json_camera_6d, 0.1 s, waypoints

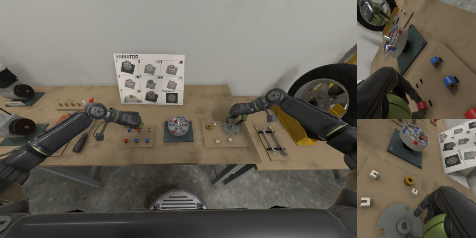R 295 20 648, 0 62 78, -95 -24 19, 19, tips 15 23 124, 15 71 125, 6 43 74, -10 40 66, -21 39 60. L -221 47 649, 1 34 94, -100 2 0, 3, tips 15 -32 124, 16 -57 125, 7 -44 72, -10 -41 63, -21 -39 57. Base. Head -1 51. Camera 1353, 0 -62 -78
{"right": {"position": [0.295, 0.020, 0.648], "rotation": [-0.307, 0.746, -0.591, -0.952, -0.243, 0.187], "gripper": 0.019, "thumb": [0.015, 0.023, 0.124], "index": [0.015, 0.071, 0.125], "middle": [0.006, 0.043, 0.074], "ring": [-0.010, 0.040, 0.066], "little": [-0.021, 0.039, 0.060]}, "left": {"position": [-0.221, 0.047, 0.649], "rotation": [0.019, 0.939, -0.344, -1.000, 0.020, 0.001], "gripper": 0.003, "thumb": [0.015, -0.032, 0.124], "index": [0.016, -0.057, 0.125], "middle": [0.007, -0.044, 0.072], "ring": [-0.010, -0.041, 0.063], "little": [-0.021, -0.039, 0.057]}, "base": [0.000, 0.000, 0.000], "head": [-0.016, 0.897]}

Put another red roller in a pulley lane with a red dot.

{"right": {"position": [0.296, 0.020, 0.648], "rotation": [-0.315, 0.751, -0.580, -0.949, -0.249, 0.193], "gripper": 0.019, "thumb": [0.015, 0.023, 0.124], "index": [0.015, 0.071, 0.125], "middle": [0.006, 0.043, 0.074], "ring": [-0.010, 0.040, 0.065], "little": [-0.021, 0.039, 0.060]}, "left": {"position": [-0.221, 0.039, 0.639], "rotation": [0.013, 0.939, -0.342, -1.000, 0.015, 0.003], "gripper": 0.000, "thumb": [0.016, -0.046, 0.119], "index": [0.018, -0.044, 0.120], "middle": [0.007, -0.043, 0.071], "ring": [-0.010, -0.041, 0.063], "little": [-0.021, -0.039, 0.057]}, "base": [0.000, 0.001, 0.000], "head": [-0.009, 0.893]}
